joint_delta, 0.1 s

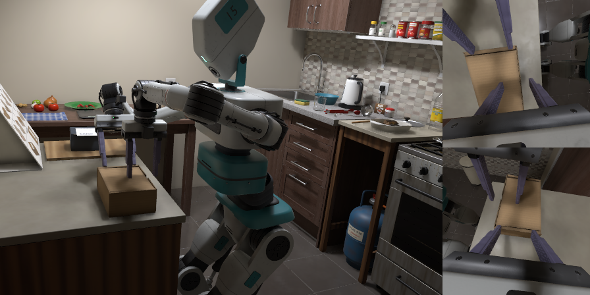R joints 58 34 -41 109 89 -93 -26, 431 -47 933, 0 59 -81, 100 0 0, 83. L joints 112 25 -98 109 109 -85 -7, 381 62 934, 1 0 -100, -100 -2 -1, 71. Torso joints 279. Base. Camera 697 1237 1385, -43 -86 -28, -90 42 9

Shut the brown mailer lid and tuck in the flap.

R494498489498487501496501 L495499498494502500494499 T499 B500500500
